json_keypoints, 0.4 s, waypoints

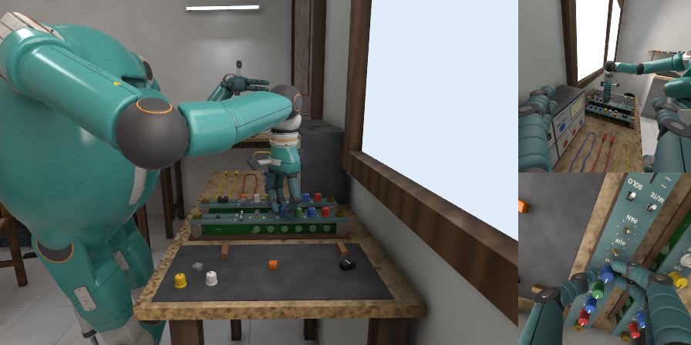R 472 -153 61, 1 5 -100, -46 89 3, 20, tips 0 -19 145, 12 17 146, -12 18 147. L 368 293 339, 29 -96 -7, -96 -29 4, 126, tips 0 75 145, 12 -74 147, -12 -74 147. Base. Camera 425 -809 314, -1 97 -25, 100 1 -2
{"right": {"points": [470.3, -158.7, 180.4, 481.0, -171.0, 59.8, 462.7, -135.7, 61.2], "thumb": [0.0, -19.1, 145.4], "index": [11.5, 17.4, 146.2], "middle": [-11.5, 18.3, 147.1]}, "left": {"points": [333.9, 407.4, 347.7, 298.4, 271.6, 342.4, 438.1, 314.0, 335.9], "thumb": [0.0, 75.2, 145.4], "index": [11.5, -74.1, 146.5], "middle": [-11.5, -74.1, 146.5]}, "base": [0.0, 0.0, 0.000]}

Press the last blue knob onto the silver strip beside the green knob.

{"right": {"points": [471.1, -153.0, 184.0, 478.9, -171.4, 64.1, 465.3, -134.3, 64.0], "thumb": [0.0, -18.7, 145.3], "index": [11.5, 17.5, 146.2], "middle": [-11.5, 18.4, 147.1]}, "left": {"points": [333.9, 407.6, 347.9, 298.4, 271.8, 342.6, 438.1, 314.1, 336.2]}}
